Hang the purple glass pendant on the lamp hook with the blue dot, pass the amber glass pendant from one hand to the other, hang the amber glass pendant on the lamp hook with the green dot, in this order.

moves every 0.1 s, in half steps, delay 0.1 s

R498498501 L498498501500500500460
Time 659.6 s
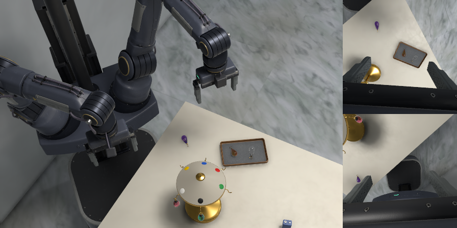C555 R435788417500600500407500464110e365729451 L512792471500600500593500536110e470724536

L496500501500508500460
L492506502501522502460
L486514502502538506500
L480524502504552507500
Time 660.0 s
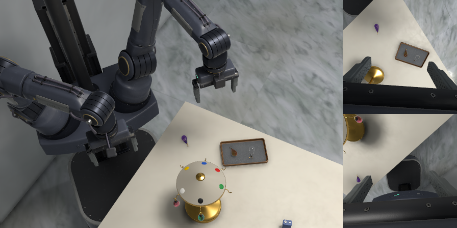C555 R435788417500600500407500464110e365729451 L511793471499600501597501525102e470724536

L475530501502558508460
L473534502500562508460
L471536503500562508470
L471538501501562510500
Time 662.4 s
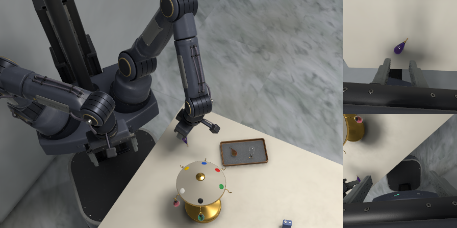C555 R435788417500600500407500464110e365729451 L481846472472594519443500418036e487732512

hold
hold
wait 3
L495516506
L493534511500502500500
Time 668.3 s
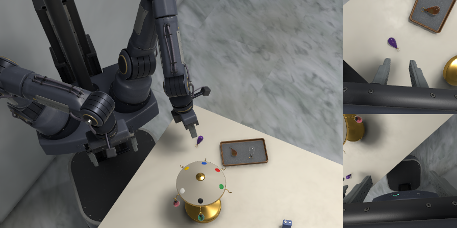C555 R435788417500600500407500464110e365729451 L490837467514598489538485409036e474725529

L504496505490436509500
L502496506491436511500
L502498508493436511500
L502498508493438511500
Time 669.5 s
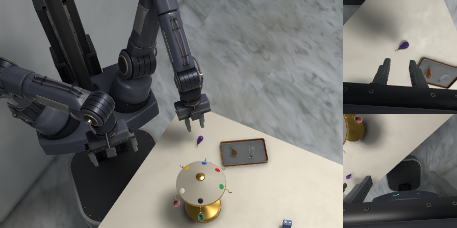C555 R435788417500600500407500464110e365729451 L493836470505599488594500533036e472725532

L504498507497436511500
L502500506497436511500
L502500506497436511500
L502500506498434513500
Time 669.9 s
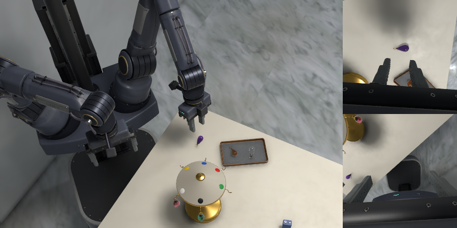C555 R435788417500600500407500464110e365729451 L495836471502599487567508574036e472725532

L504500505500434513500
L504502505500434513500
L504502505500436513500
L502502506500436513500
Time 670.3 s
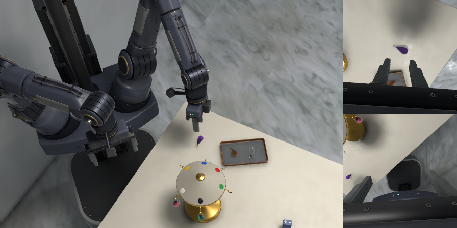C555 R435788417500600500407500464110e365729451 L496837472499599487522513597036e472725532

L502504506502436512500
L502506506502434514500
L504508505502436514500
L502510506502436512500
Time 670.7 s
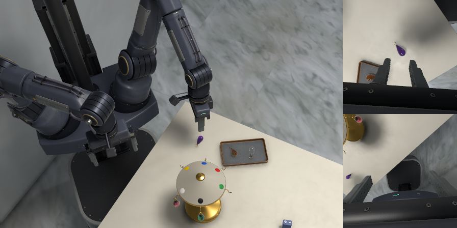C555 R435788417500600500407500464110e365729451 L496838473495599486472512595036e473725531

L501514504502436512500
L499518504504440513500
L501522502504446511500
L498524501503454510500
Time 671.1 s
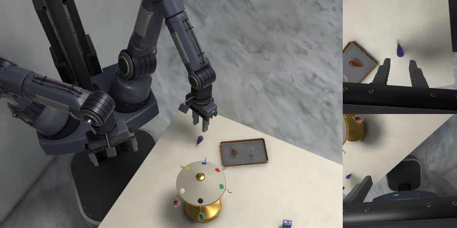C555 R435788417500600500407500464110e365729451 L497841474492599486431505572036e475725528

L496522501502468506500
L496514501501484502500
hold
L499498503500500500500
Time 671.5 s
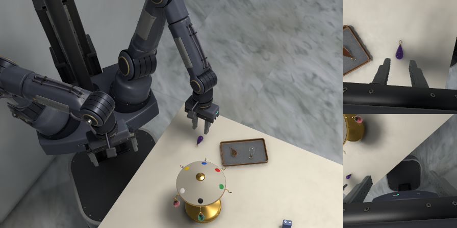C555 R435788417500600500407500464110e365729451 L497846474491598485415500552036e477726524

hold
L500502500
L497518499
L497534497
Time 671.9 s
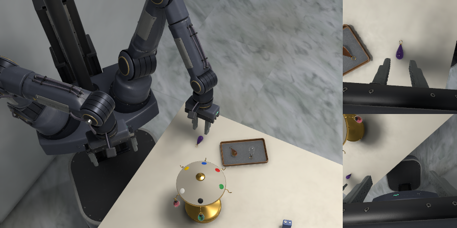C555 R435788417500600500407500464110e365729451 L497847474491598485415500552036e478726524

L497538497
L497536497
L495532497
L496526499
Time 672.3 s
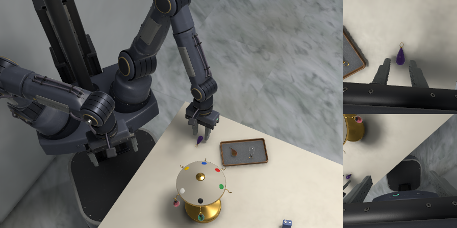C555 R435788417500600500407500464110e365729451 L497855473491598485415500552036e483729516

L498518501
L498512501
L497506499500502500500
hold
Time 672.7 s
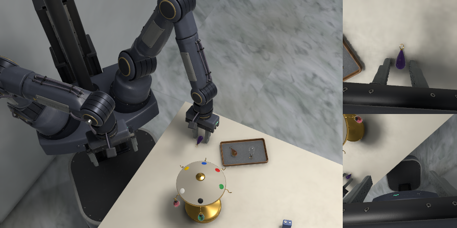C555 R435788417500600500407500464110e365729451 L497859473491598485415500552036e486731512

hold
L498500501500500500479
hold
hold
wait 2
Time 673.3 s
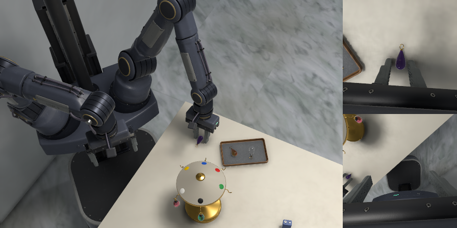C555 R435788417500600500407500464110e365729451 L497859472491599485415500553024e486731512

L496500501
hold
L496500501500500500495
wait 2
L496484501500500500492
L496470501498500501500
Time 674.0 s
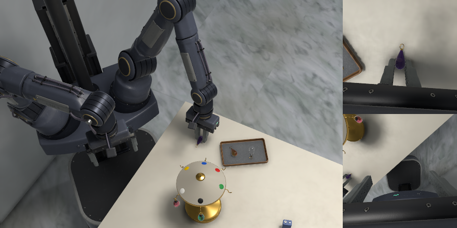C555 R435788417500600500407500464110e365729451 L497859472491598485415500553019e486731512

L498466501491496505500
L498470501485492511500
L501476497476490516500
L502480493466488519500
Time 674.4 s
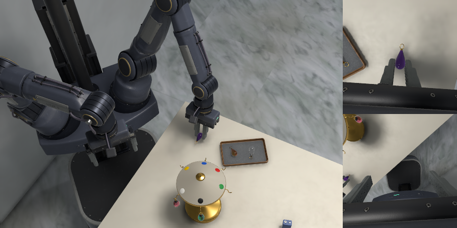C555 R435788417500600500407500464110e365729451 L497853472488597479413500550018e483729519

L503480484462484518500
L504474474457482518500
L506462458453478517500
L508450445448476514500
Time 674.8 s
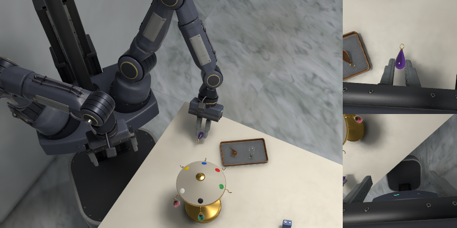C555 R435788417500600500407500464110e365729451 L498849469479585452408500540018e485730526

L509440434445474511500
L509434430445472507500
L508434431448472502500
L508438431449474497500
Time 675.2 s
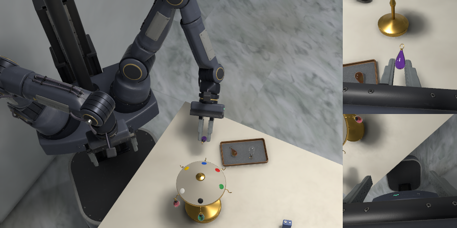C555 R435788417500600500407500464110e365729451 L500837455485558420402503521018e488732528

L507450435452474494500
L505466444458476492500
L501484456466482492500
L498498467477486495500
